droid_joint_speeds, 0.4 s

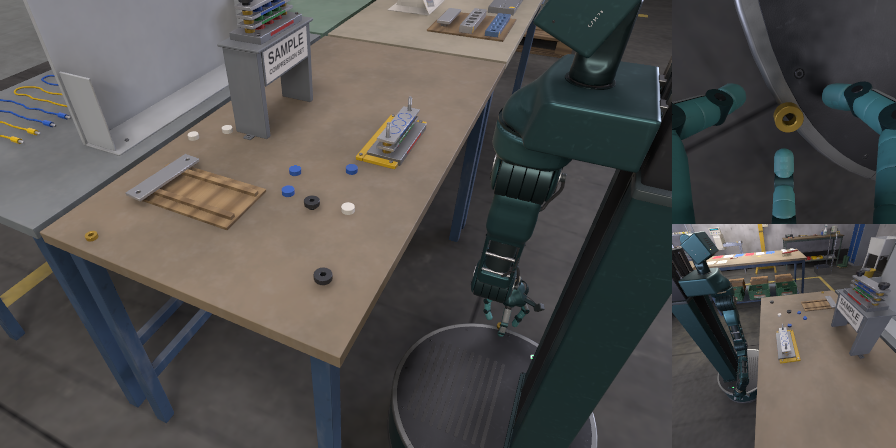R joints 88 4 61 -40 -60 -108, 28 -268 259, -3 22 -97, 81 57 11, 69, tips 0 -43 153, 37 21 153, -37 22 152. Torso joints 338. Base. Camera 62 763 1442, 35 -68 -65, -89 -45 -2

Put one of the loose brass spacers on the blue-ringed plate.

[0.00, 0.03, -0.04, 0.01, -0.03, -0.03, 0.73, 0.000, 0.033, 0.000, -0.027, -0.015, 0.000, 0.030, -0.017, 0.000, 0.000, 0.000, 0.000, 0.000]
